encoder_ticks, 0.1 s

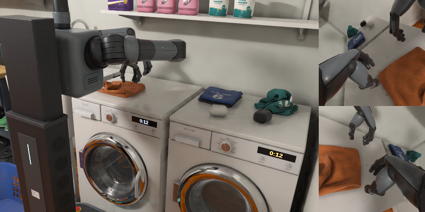R joints 75 46 -80 131 52 -103 132, 469 -20 110, -2 10 -99, 84 -54 -7, 42, tips 17 17 124, 26 76 125, 6 76 125, -15 77 121. L joints 74 37 -60 72 103 -70 -45, 642 15 113, 0 5 -100, -1 100 5, 42, tips 17 -17 124, 26 -76 125, 6 -76 125, -15 -76 121. Torso joints 642. Base. Camera -765 -880 547, 82 44 -36, 49 -87 3
2906,2576,1141,3537,2641,874,3552,42,17,17,124,26,76,125,6,76,125,-15,77,121,2894,2467,1360,2871,3222,1254,1536,42,17,-17,124,26,-76,125,6,-76,125,-15,-76,121,642,0,0,2048

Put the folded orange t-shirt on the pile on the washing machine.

2947,2551,1108,3510,2696,859,3671,41,16,18,124,26,75,125,6,76,125,-15,76,121,2899,2447,1353,2848,3220,1244,1520,41,17,-19,124,26,-76,125,6,-77,125,-15,-77,121,642,0,0,2048
